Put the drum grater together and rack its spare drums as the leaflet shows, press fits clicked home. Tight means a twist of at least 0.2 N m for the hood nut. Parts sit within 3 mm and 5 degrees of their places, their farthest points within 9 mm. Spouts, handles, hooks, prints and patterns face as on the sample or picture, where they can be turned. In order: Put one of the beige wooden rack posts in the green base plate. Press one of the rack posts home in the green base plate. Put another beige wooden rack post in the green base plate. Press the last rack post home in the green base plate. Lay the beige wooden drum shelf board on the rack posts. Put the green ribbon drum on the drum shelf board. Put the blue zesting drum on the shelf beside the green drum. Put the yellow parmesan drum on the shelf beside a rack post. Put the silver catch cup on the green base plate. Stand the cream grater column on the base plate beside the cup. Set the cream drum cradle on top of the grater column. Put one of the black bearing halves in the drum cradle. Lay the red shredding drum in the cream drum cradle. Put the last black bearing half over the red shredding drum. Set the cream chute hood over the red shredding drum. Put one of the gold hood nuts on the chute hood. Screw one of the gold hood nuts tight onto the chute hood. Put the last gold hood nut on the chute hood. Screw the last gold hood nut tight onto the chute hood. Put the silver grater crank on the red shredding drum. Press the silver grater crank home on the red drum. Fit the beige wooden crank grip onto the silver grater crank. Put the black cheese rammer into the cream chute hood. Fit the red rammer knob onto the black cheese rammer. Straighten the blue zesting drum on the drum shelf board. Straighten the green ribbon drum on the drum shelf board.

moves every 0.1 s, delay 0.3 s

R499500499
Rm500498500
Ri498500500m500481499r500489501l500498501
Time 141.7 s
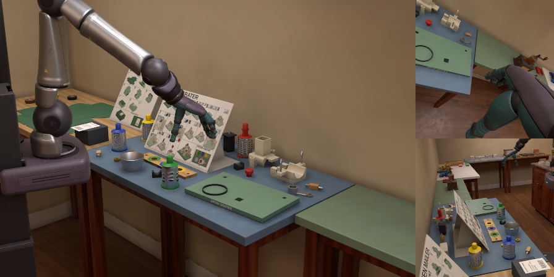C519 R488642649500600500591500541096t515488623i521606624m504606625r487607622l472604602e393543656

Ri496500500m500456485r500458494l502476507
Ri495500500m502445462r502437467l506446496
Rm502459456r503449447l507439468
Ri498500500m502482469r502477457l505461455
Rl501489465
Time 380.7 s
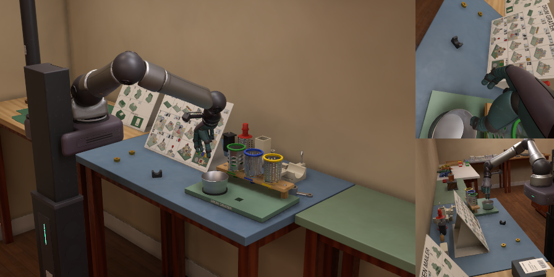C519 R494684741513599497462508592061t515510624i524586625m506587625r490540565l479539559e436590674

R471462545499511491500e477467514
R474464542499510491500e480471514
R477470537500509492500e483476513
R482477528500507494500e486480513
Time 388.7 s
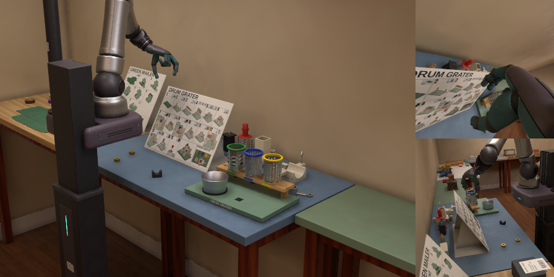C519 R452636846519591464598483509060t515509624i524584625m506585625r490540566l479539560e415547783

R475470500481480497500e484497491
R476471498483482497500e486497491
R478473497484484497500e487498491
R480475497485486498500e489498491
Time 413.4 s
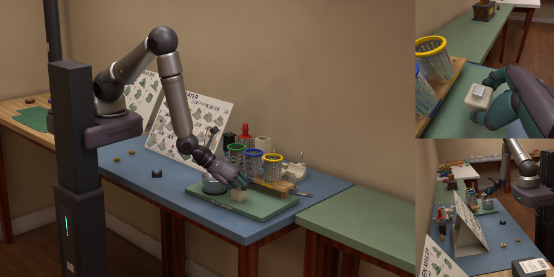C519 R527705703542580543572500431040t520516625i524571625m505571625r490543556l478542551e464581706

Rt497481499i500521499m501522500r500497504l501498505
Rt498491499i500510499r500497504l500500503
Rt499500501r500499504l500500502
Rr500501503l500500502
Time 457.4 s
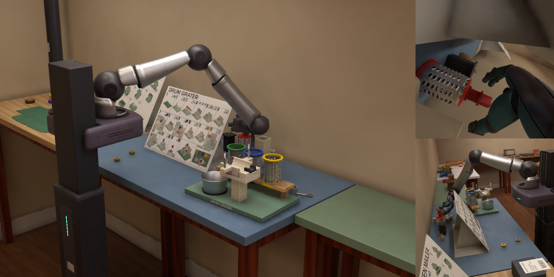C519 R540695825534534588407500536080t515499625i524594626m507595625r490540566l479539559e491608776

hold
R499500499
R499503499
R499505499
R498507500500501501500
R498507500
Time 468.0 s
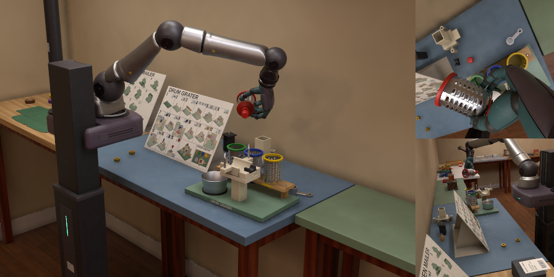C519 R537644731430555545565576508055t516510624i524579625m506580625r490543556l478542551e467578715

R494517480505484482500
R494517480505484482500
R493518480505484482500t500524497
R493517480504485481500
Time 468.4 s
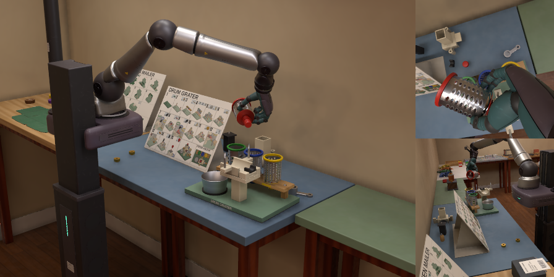C519 R535649724436568536576560524055t516510624i524579625m506580625r490543556l478542551e462577709

R493517480504485481500
R494517480504485481500
R494517480504485482500
R493518480504485482500
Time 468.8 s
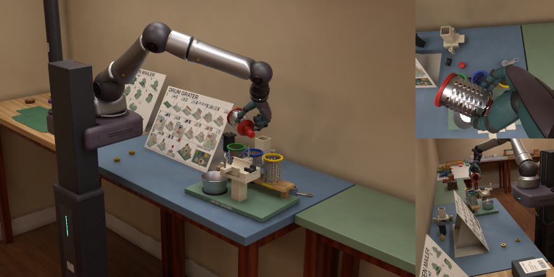C519 R534656717445578529581542541055t515510624i524578625m506580625r490543556l478542551e457578702

R493518479505484482500
R493518479505484482500
R493519481504485483500
R494519483504487484500
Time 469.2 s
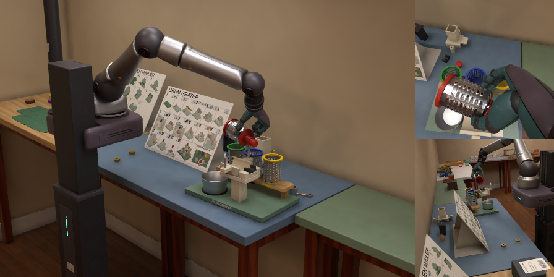C519 R533662710458587524579523557055t514510624i524578625m506580625r490543556l478542551e452582695

R495520488503490488500
R496520491502493492500
R498516496
R499511499
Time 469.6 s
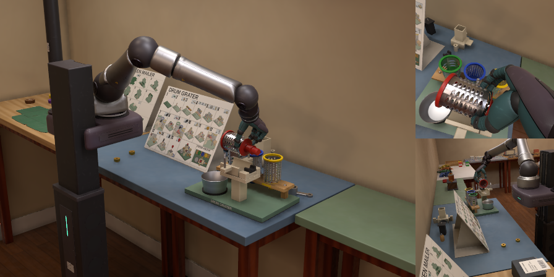C519 R531669704471593523571505570055t514510624i524578625m506580625r490543556l478542551e448589687

R499506501
hold
hold
hold
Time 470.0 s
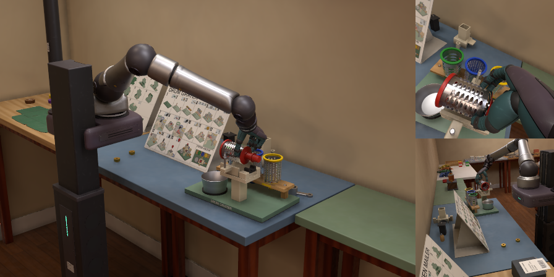C519 R531674702475594523568501573055t514510624i524578625m506580625r490543556l478542551e448592686

hold
Rt502525497
R500499501
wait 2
R500501501
R500502501
R500504501
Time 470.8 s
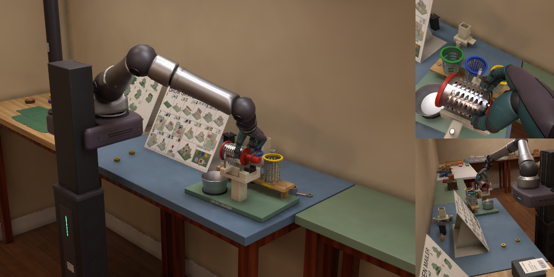C519 R531675702475594523568501573055t515510624i524578625m506580625r490543556l478542551e448593686

R499506501
R499507502
R499507502
R499507502
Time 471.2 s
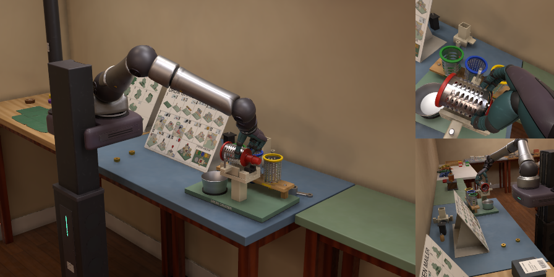C519 R531676702475594523568501573055t515510624i524578625m506580625r490543556l478542551e449593685

R499507501501501499500
R499507501
R499506501
R499506501500500500500
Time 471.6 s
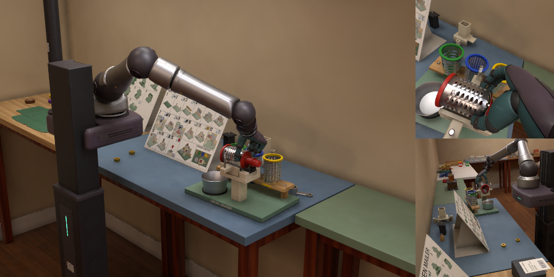C519 R531679703475594523568501573055t515510624i524578625m506580625r490543556l478542551e449595685

R499506501
R500507501
R500506501
R499505500
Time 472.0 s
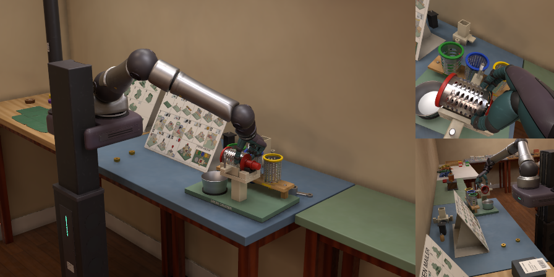C519 R531681703475594524569500573055t515510624i524578625m506580625r490543556l478542551e449596684

R499503500
R499499501
R499499500
hold
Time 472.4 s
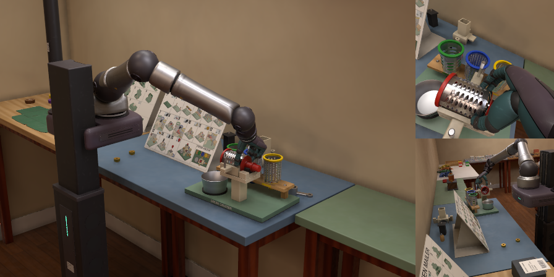C519 R531682703476594524569499573055t515510625i524578625m506580625r490543556l478542551e450597684

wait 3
Rt502521497i499490499m499490498
Rt501509500i500496500m500496500
Rt500499500i500501500m500501500
Rt499497500i500503500m500503500
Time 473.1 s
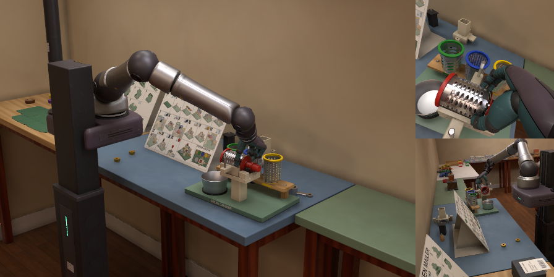C519 R531682703475594524569500573055t515510625i524578625m506580625r490543556l478542551e450597684

Rt499496500i500505500m500505500
Rt500492500i500512500m500511500r500498504l500499503
Rt500495500i500510500m500512500r500499503
Rm500511500r500498507l501498506
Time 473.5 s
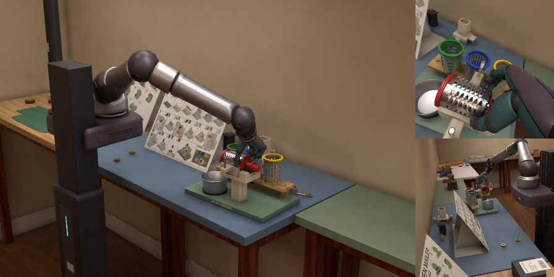C519 R531682702475594524569500573059t515507625i524581625m506582625r490543556l478542551e450597684

Rm500502500r500499504
Rm500498500l500500503
Rr500500502l500500502
R499497500r500500502l500500502
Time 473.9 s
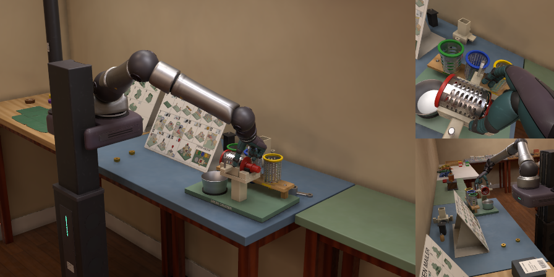C519 R531682702475594524569500573076t515502625i524591625m506595625r490541561l478540555e450597684

R500494500r500500502
R502489498t500501500r500500502
R504484497l501500501
R505480496
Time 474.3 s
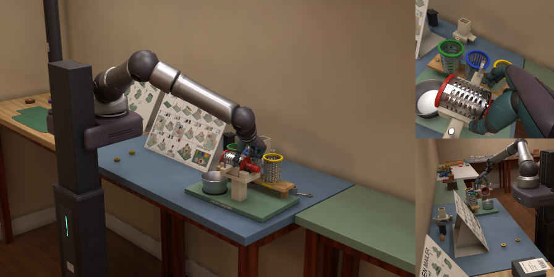C519 R531682702475594524569500573075t515502625i524591625m506592625r490541564l478539558e450596684

R505478496
R504482497
R502487498
R501493499
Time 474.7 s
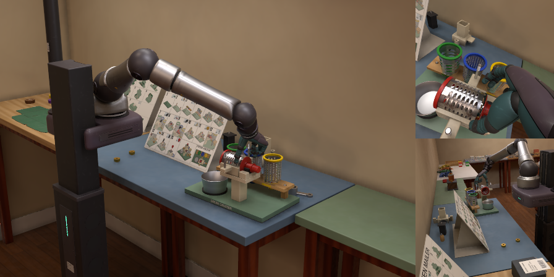C519 R533677701475594524569500573074t515502625i524591625m506592625r490541566l479539560e450595685

R500496500
hold
hold
hold
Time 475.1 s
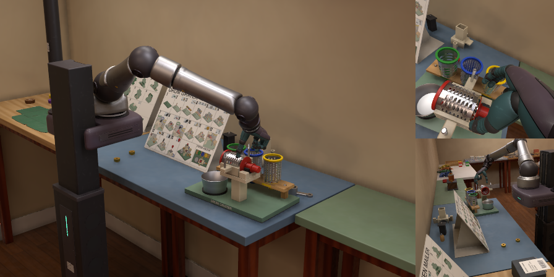C519 R534673700475594524569500573074t515502625i524591625m506592625r490541566l479539560e450594686

hold
Rt500497500i498503500m499490498
Rt500492500i495509500m498470487
Rt500488499i493512499m499456464
Rt500489498i493510498m501465457
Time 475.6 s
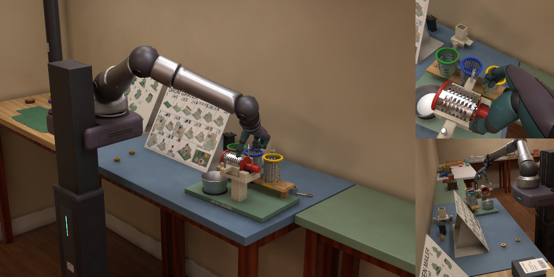C519 R534673700475594524569500573074t515502625i523592625m506589625r490541566l479539560e450594686

hold
Rm501496487
Ri500501500m500499493
hold
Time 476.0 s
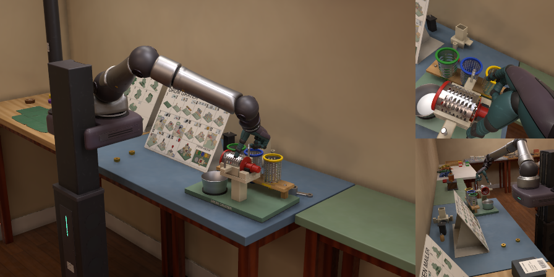C519 R534673700475594524569500573071t515489623i515605624m506545582r490541566l479539560e450594686

hold
hold
hold
hold
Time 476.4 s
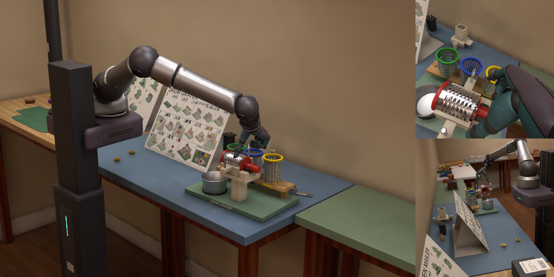C519 R534673700475594524569500573071t515488623i515605624m506544575r490541566l479539560e450594686

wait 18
R499493501t501518502i500489502
R499486501i500488502
R499476501t500515501i500488501
R499469501
R499470500t500505500
R499476501t500504500i500495499
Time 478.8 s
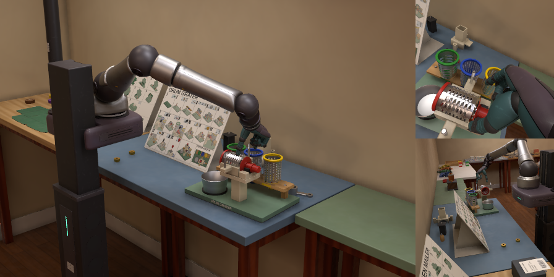C519 R534669700475594524569500573048t515505625i515591628m506544575r490541566l479539560e450592687

R499486501t500505500i500501500
R499493501t500512499i500493500m500500498r500500499l500500498
Rt500501500i500498500m501500500r500500501l500499500
Rt500497500i500499499
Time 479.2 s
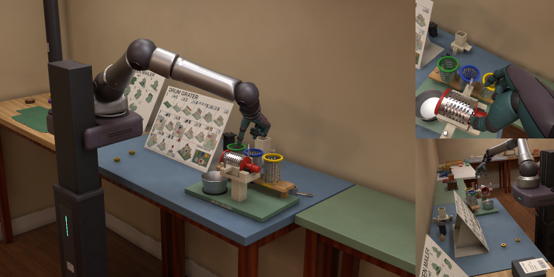C519 R534661700475594523569500573041t515510625i515587626m506544575r490541566l479539560e449588688

Rt500496500i500501499m500500501r500500501l500500501
Rt500497500i500498500
Rt500499500 B500497500
B500487500
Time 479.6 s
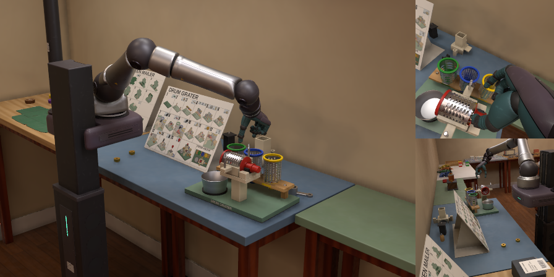C519 R534660700475594524569500573038t515511624i515586625m507543574r490540566l479539560e449588688

R500500500 B500473500
B500459500
B500449499
B500443499
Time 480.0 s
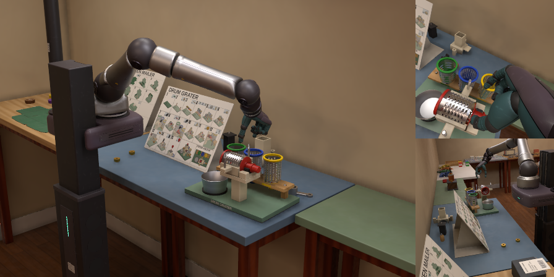C519 R536660698475594523569500573038t515510624i515583626m506544574r490540566l479539560e452588685

B500443499
B500446500
B500454500
B500465500
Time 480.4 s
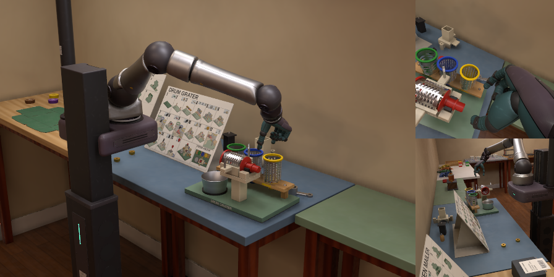C519 R553661680475594524569500573038t515510624i515583626m506544574r490541566l479539560e468588669

B500479500
hold
hold
hold
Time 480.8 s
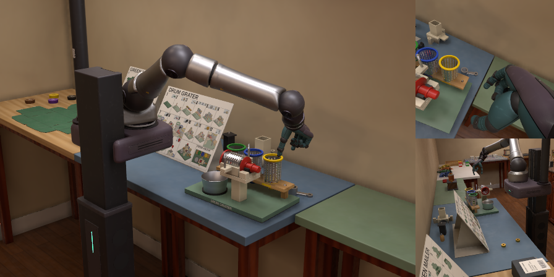C519 R564661669475594524569500573038t515510624i515583626m506544574r490541566l479539560e478587657

hold
hold
hold
hold
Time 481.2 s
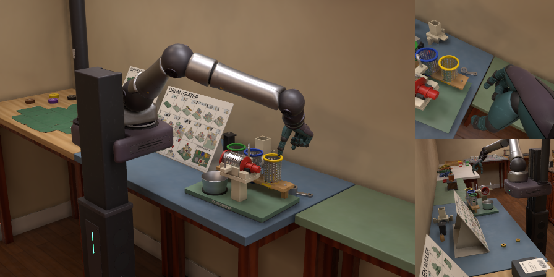C519 R563660670475594524569500573038t515510624i515583626m506544574r490541566l479539560e478588658

hold
R499499504499502501500
R500499509498504502500
R501499517496508505500
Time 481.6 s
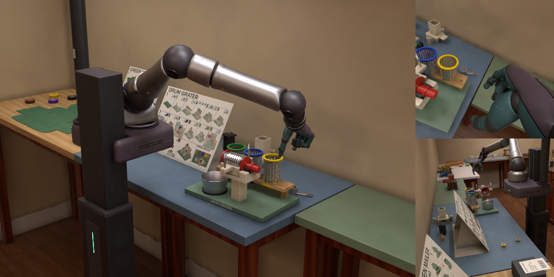C519 R564661669475594524569500573038t515510624i515583626m506544574r490541566l479539560e479588657

R502498525494512507500
R502498532492516510500
R502497536491518511500
R502497538491519511500
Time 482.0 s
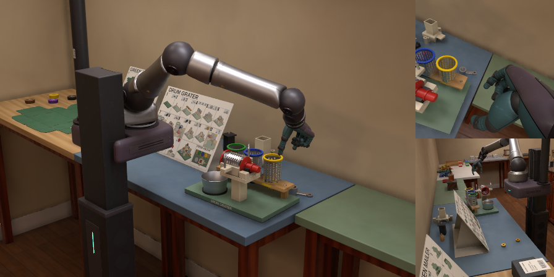C519 R564660673473594522574506567038t515510624i515583626m506544574r490541566l479539560e479584660

R503497538491520511500
R503497538490520511500
R503497538490520511500
R503497538490519511500
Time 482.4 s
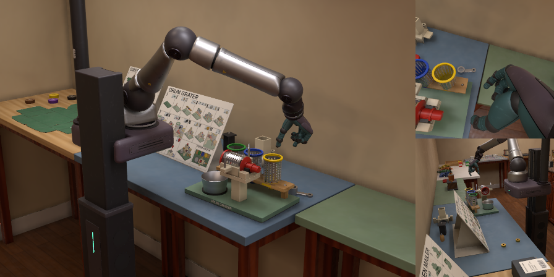C519 R565660685465592520584522549038t515510624i515583626m506544574r490541566l479539560e480574670

R502498538491519512500
R502498538491519512500
R502498538491519512500
R502497538490519511500
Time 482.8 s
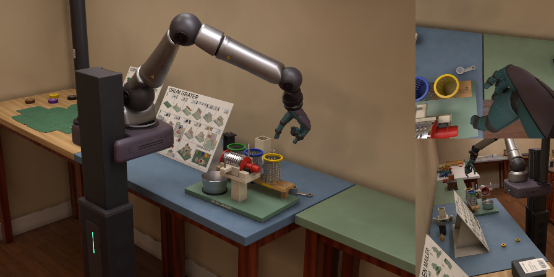C519 R566659697457588519589537527038t515510624i515583626m506544574r490540566l479539560e484566683

R502497538490520511500
R502497537490520511500
R502498537490520512500
R502498537490519512500
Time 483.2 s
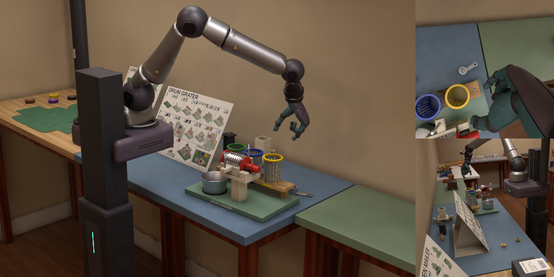C519 R567658709450584520586551503038t515510624i515583626m506544574r490541566l479539560e489563696

R502498537490519512500
R502498537491519512500
R502498536491520512500
R502497536491520511500e519513526
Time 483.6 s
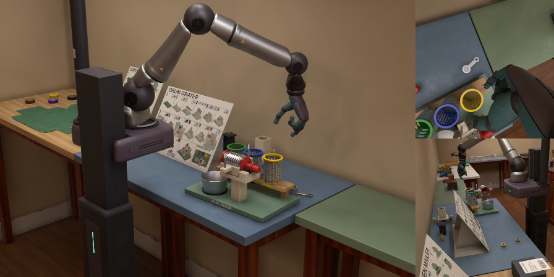C519 R568658722443579523576561478038t515510624i515583626m506544574r490541566l479539560e494564707

R501498535491519511500
R500499532491518511500
R498503528492516510500
R495508524492516510500
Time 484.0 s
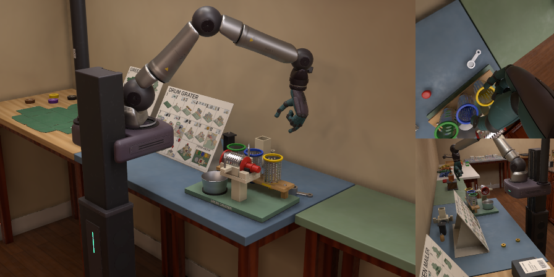C519 R569657734439574528560567456038t515510624i515583626m506544574r490541566l479539560e500567716

R491515520492516510500
R487521518492517511500
R485525517491518511500
R484527517491519511500
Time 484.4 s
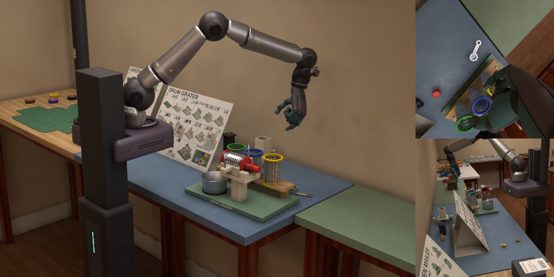C519 R568659743436569533543568440038t515510624i515583626m506544574r490540566l479539560e505572723

R483528517491519511500
R483529517491519512500
R483529517491519512500
R483529517491519512500
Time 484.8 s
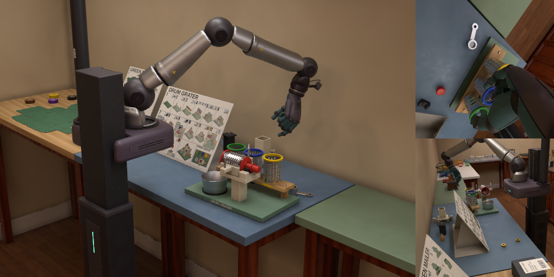C519 R563668749435565540520565427038t515510624i515583626m506544574r490541566l479539560e510578728

R483528517491519512500
R483528517490520512500
R483528517490520512500
R483529518491520512500
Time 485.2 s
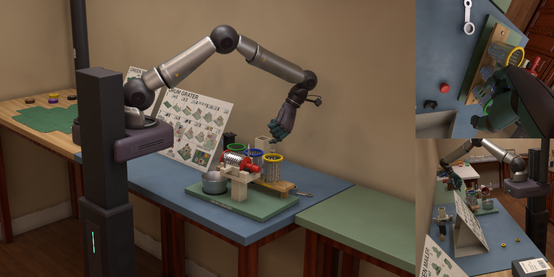C519 R558677755436560548495558419038t515510624i515583626m506544574r490541566l479539560e514586733

R482529517491519512500e511527506
R482528517491519512500e511527504
R482528517491519511500
R482528517491519511500
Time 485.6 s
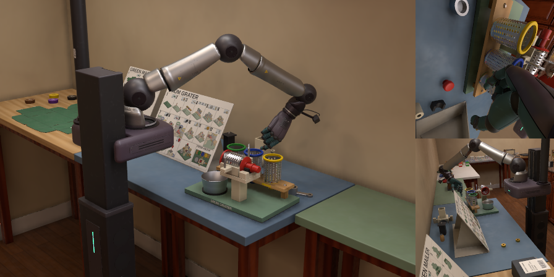C519 R553687761440558556468547417038t515510624i515583626m506544574r490541566l479539560e518594736

R482528517491519512500
R483528517491520512500
R483528518491520512500
R483528517490520512500
